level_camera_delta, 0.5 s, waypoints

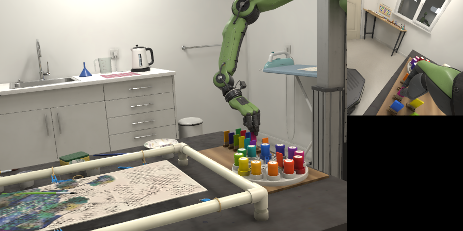R 265 372 1377, 16 99 0, 46 -8 -89, 0, tips 15 39 125, 16 54 126, 6 44 71, -10 40 62. Base. Camera 450, -2 21 98, 100 7 0

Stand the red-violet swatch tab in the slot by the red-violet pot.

R497441438517504476500t501509498i501491497m500500496r500501496 B500500500
